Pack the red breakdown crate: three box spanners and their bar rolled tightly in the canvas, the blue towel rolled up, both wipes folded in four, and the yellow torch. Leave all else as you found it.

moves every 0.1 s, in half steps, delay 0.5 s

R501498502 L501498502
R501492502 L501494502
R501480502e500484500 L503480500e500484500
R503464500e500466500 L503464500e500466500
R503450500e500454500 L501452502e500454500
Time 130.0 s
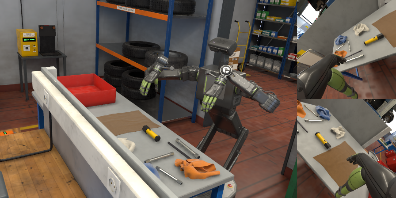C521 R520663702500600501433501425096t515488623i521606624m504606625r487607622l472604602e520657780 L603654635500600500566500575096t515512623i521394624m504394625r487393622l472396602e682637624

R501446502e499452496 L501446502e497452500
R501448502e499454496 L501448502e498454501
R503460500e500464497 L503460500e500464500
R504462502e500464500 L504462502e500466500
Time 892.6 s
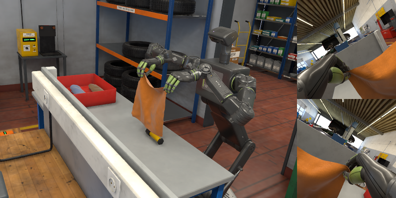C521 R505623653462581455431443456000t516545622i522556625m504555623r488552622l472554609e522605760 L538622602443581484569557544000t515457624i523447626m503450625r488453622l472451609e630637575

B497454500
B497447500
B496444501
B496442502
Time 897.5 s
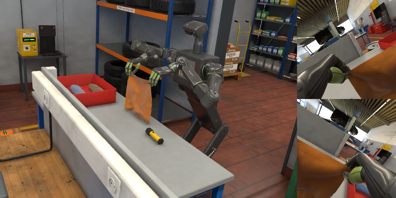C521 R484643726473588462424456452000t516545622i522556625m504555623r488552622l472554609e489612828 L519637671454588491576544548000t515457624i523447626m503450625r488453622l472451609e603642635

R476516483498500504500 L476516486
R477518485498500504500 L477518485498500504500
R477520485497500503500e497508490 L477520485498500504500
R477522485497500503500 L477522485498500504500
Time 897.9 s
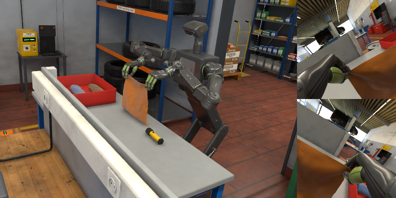C521 R479648722472588462425455452000t516545622i522556625m504555623r488552622l472554609e488615826 L514643667453588490575545548000t515457624i523447626m503450625r488453622l472451609e604645635

R479522486498500504500 L479524486
R479522486498500504500 L479524486497500503500e501508504
R479526486 L479526486498500504500e502508506
R480528485497500503500 L479526486498500504500
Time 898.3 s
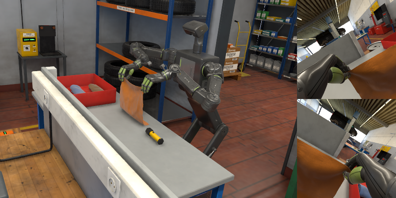C521 R473652719470587460426452452000t516545622i522556625m504555623r488552622l472554609e487618824 L508647664451587489574548547000t515457624i523447626m503450625r488453622l472451609e605648636

R479528486 L479528486
R479526486498500504500 L479526486498500504500
R479524486498500504500 L479526486
R480526485 L480528488498500504500
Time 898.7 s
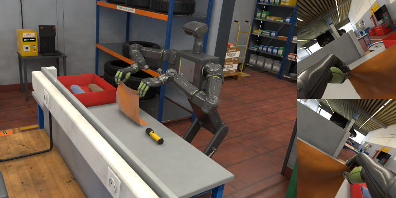C521 R467658715468585459427450453000t516545622i522556625m504555623r488552622l472554609e487621822 L502653660450586488573550546000t515457624i523447626m503450625r488453622l472451609e605651637

R479526486497500503500 L479526486
R479526486 L480526485497498503500
R479526486498500504500 L480526485
R480526485498500504500 L480528488498500504500
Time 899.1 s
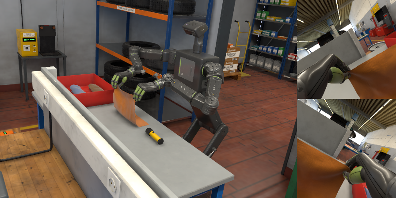C521 R462664712466584458428448454000t516545622i522556625m504555623r488552622l472554609e486625819 L497659657447584487572552546000t515457624i523447626m503450625r488453622l472451609e605654639

R481524487 L480524488
R489514493498500501500 L488514492
R499502498
hold
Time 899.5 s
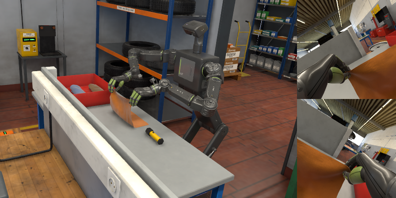C521 R457671709465583457429446455000t516545622i522556625m504555623r488552622l472554609e486629816 L492665653446583486571554545000t515457624i523447626m503450625r488453622l472451609e604657641

hold
R501498502
hold
R498498501
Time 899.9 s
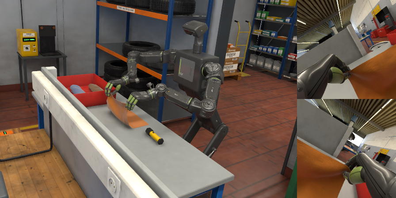C521 R453676706464582456430445455000t516545622i522556625m504555623r488552622l472554609e485633813 L488670651445582485570556545000t515457624i523447626m503450625r488453622l472451609e602660642

R498498501
hold
hold
R508506506498500504500e500502500 L511506507498500504500
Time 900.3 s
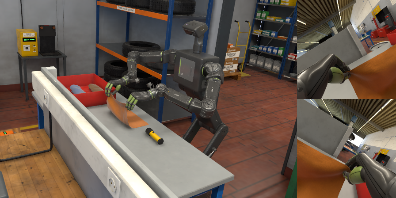C521 R453676706463582456430444455000t516545622i522556625m504555623r488552622l472554609e485633813 L488670651445582485570556545000t515457624i523447626m503450625r488453622l472451609e602660642

R514514514495500507500 L520516515496500508500e518516503
R518516519495500507500 L524520517495500507500
R520516518495500507500 L524518517495500507500
R518516516497500505500 L522522518497500505500
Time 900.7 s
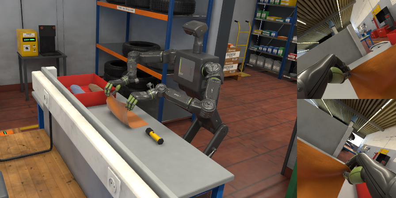C521 R452676706463582456430444455000t516545622i522556625m504555623r488552622l472554609e485633813 L488670651445582485570556545000t515457624i523447626m503450625r488453622l472451609e602660642

R520516515497500505500 L522522518497500505500
R521516516497500505500 L524520517497500505500
R521518516497500505500 L525522515498500504500
R523518515 L524522517498500504500
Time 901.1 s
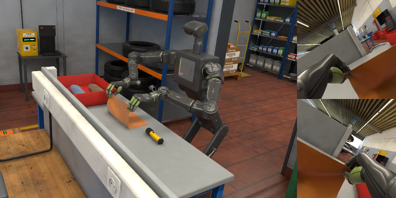C521 R454679708460579454432441456000t516545622i522556625m504555623r488552622l472554609e486635815 L491673653441579483568559543000t515457624i523447626m503450625r488453622l472451609e606663643

R523518515498500504500 L524522517498500504500
R523518515497500505500 L525522515498500504500
R521518516 L525522515498500504500
R524518517498500504500e505510506 L527522517497500505500e522512508
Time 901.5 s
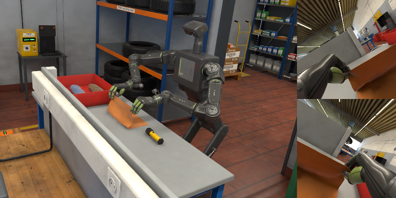C521 R459683712457576451435436458000t516545622i522556625m504555623r488552622l472554609e487640818 L496679657438576481565564541000t515457624i523447626m503450625r488453622l472451609e611668645

R524518517498500504500 L524520517
R520516515497500503500 L523520515498500504500
R519516513497500503500 L523520515
R519516513498500504500 L521518514497500503500
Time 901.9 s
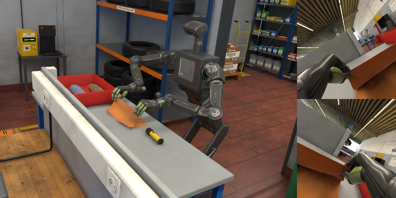C521 R463687715454574450437434460000t516545622i522556625m504555623r488552622l472554609e489644821 L501684660436574480563566540000t515457624i523447626m503450625r488453622l472451609e616672647

R519514513 L519516513
R517512512498500501500 L519516513500500503500
R517514512498500501500 L519516513
R517514512 L517516512498500501500
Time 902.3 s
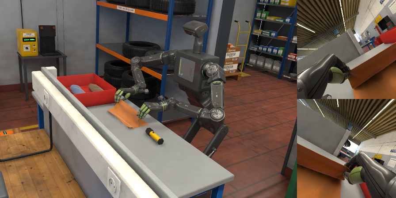C521 R467691718453572449438432461000t516545622i522556625m504555623r488552622l472554609e490647822 L505688663434572479561569539000t515457624i523447626m503450625r488453622l472451609e621675649

R516512510500500503500 L517514512498500501500
R516512510 L517514512
R516514510498500501500e503506500 L517516512498500501500
R516512510e503506500 L517514512
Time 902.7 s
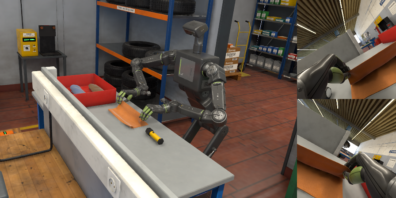C521 R471694721451570448440430462000t516545622i522556625m504555623r488552622l472554609e492650824 L509693666432570478560570538000t515457624i523448626m503450625r488453622l472451609e625677651

R513510510498500501500e504508502 L516514510500500503500
R511506507e503506500 L511508507
R505502503
hold
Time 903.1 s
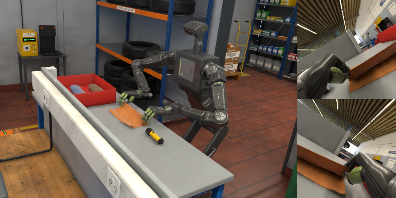C521 R474698723450569448441429462000t516545622i522556625m504555623r488552622l472554609e493652825 L513697669432569477559571538000t515457624i523448626m503450625r488453622l472451609e628679653

hold
hold
hold
hold
